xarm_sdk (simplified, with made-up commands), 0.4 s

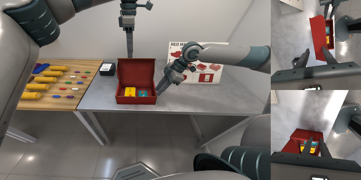R 481 -255 88, 11 38 -92, -97 26 0, 31. L 633 -127 273, 1 0 -100, -96 27 -1, 58. Base. Camera 131 -22 484, 69 -18 -70, -26 -97 0
right.set_servo_cartesian([481.1, -254.7, 88.2, -179.8, 23.2, -105.0])
right.set_gripper_position(203)
left.set_servo_cartesian([633.4, -126.5, 273.2, -179.7, 0.0, -105.7])
left.set_gripper_position(388)
base.move(0.0, 0.0, 0.0)

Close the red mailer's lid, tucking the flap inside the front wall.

right.set_servo_cartesian([483.4, -257.5, 78.3, -179.8, 21.9, -105.5])
right.set_gripper_position(205)
left.set_servo_cartesian([587.2, -113.5, 234.0, -180.0, -0.1, -105.9])
base.move(-0.1, 0.0, 0.0)
